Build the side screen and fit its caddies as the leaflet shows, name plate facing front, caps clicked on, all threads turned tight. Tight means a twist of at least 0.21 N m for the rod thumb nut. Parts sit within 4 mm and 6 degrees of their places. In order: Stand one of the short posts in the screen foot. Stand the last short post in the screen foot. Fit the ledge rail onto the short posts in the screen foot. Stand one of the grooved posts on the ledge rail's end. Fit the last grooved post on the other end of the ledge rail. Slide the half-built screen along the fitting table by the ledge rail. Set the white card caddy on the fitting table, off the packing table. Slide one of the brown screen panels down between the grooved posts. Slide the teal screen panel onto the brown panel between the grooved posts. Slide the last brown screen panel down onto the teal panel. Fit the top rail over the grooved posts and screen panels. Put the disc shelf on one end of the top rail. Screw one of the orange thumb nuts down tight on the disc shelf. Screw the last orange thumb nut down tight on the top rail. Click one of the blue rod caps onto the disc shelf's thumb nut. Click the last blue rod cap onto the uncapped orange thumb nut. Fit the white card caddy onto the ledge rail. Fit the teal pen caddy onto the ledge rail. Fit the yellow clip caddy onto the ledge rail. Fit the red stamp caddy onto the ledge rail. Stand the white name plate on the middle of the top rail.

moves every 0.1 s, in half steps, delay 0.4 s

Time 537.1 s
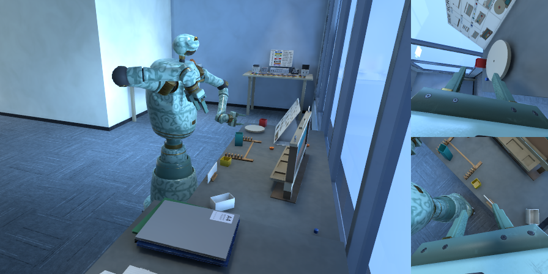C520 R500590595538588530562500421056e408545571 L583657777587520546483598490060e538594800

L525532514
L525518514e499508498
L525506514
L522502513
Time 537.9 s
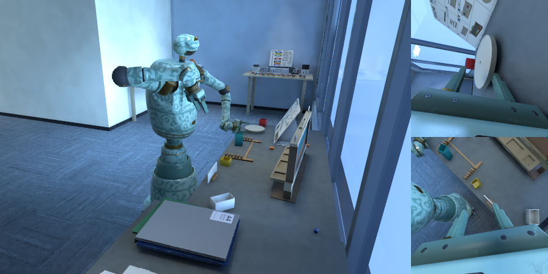C520 R500590595537588530562500421056e408545571 L592673782586519547483598490060e541600793

hold
L499498498500500500460
L500498500500500500460
L498498501500500500460
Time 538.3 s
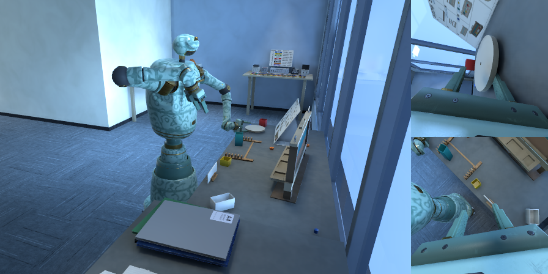C520 R500590595538588530562500421056e408545571 L595673783586519547483598490060e541599793

L498500501500500500479
hold
hold
hold
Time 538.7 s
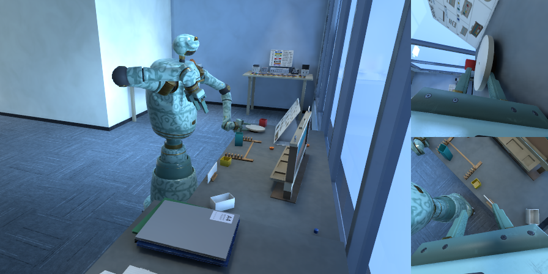C520 R500590595538588530562500421056e408545571 L595673783586520547483598490021e542599793

hold
L500492500
L500480500
L500462500
L502448499
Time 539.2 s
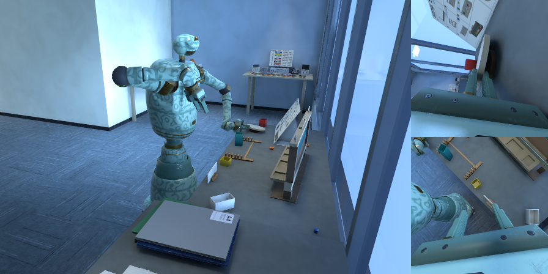C520 R500590595538588530562500421056e408545571 L595673783586519547483598490012e541599793

L503428498
L505412494e493450535
L507400490502502496500e492446536
L508392487e487446537
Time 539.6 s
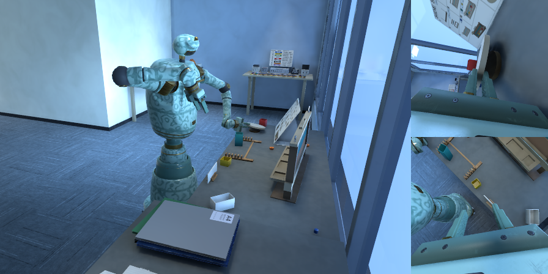C520 R500590595538588530562500421056e408545571 L595666783586521546482598490012e541595797

L509388486502502496500e480448537
L511386485e478452534
L510386483502502496500e477458529
L511386482502504496500e474462529
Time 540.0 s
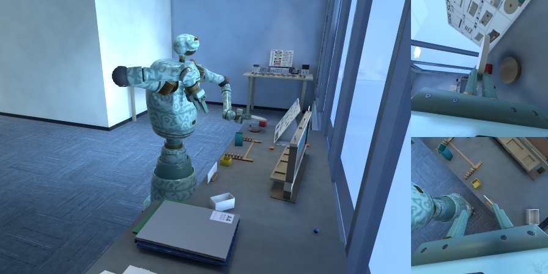C520 R500590595538588530562500421056e408545571 L596649781587520546482598490012e539586803

L511384482e474464526
L510386483500502497500
L510390480500502497500
L514394475502504496500
